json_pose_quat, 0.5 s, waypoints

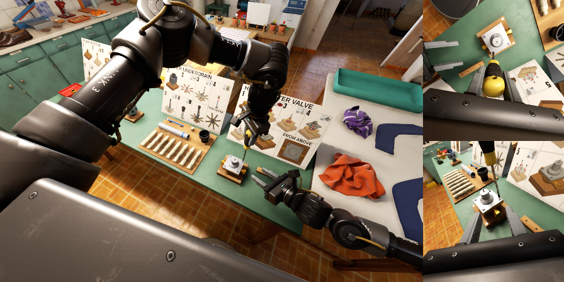R 449 -65 132, 55 72 -43, 79 -61 0, 46. L 526 11 236, 0 0 -100, 80 60 0, 33. Base. Camera 122 24 705, 58 20 -79, 32 -95 0
{"right": {"position": [0.449, -0.065, 0.132], "rotation": [0.237, -0.758, -0.371, -0.481], "gripper": 0.046}, "left": {"position": [0.526, 0.011, 0.236], "rotation": [0.000, -0.445, -0.895, 0.001], "gripper": 0.033}, "base": [0.000, 0.000, 0.000]}

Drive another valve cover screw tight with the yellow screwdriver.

{"left": {"position": [0.527, 0.011, 0.230], "rotation": [0.000, -0.640, -0.768, 0.000], "gripper": 0.000}}
